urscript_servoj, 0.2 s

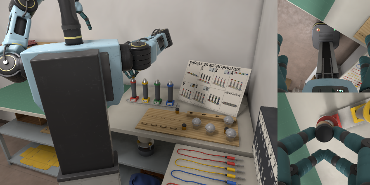R joints 97 39 -111 80 -98 64 6, 618 -245 983, 31 -8 -95, -74 -64 -19, 17, tips 18 -16 130, 19 17 131, -19 5 126, -19 -5 126. L joints 144 -1 -128 49 -28 104 -51, 482 38 1338, 0 0 -100, 0 -100 0, 112, tips 19 66 131, 19 -66 131, -19 -66 131, -19 66 131. Torso joints 762. Base. Camera -713 -133 1441, 91 -11 -40, -14 -99 -6
servoj([1.6981, 0.6838, -1.9399, 1.4008, -1.7151, 1.1195, 0.0999]) # right
rq_move(216) # right
set_thumb([0.018, -0.016, 0.130]) # right
set_index([0.019, 0.017, 0.131]) # right
set_middle([-0.019, 0.005, 0.126]) # right
set_ring([-0.019, -0.005, 0.126]) # right
servoj([2.5148, -0.0187, -2.2397, 0.8573, -0.4853, 1.8189, -0.8965]) # left
rq_move(0) # left
set_thumb([0.019, 0.066, 0.131]) # left
set_index([0.019, -0.066, 0.131]) # left
set_middle([-0.019, -0.066, 0.131]) # left
set_ring([-0.019, 0.066, 0.131]) # left
set_torso([0.762])
set_base([0.000, 0.000, 0.0000])

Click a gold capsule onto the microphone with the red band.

servoj([1.6785, 0.5894, -1.9211, 1.2410, -1.6207, 1.2151, -0.0093]) # right
rq_move(250) # right
set_thumb([0.019, 0.016, 0.112]) # right
set_index([0.019, -0.029, 0.094]) # right
set_middle([-0.019, -0.027, 0.100]) # right
set_ring([-0.019, 0.027, 0.099]) # right
servoj([2.5136, -0.0185, -2.2401, 0.8560, -0.4856, 1.8193, -0.8976]) # left
set_base([0.000, 0.000, 0.0001])
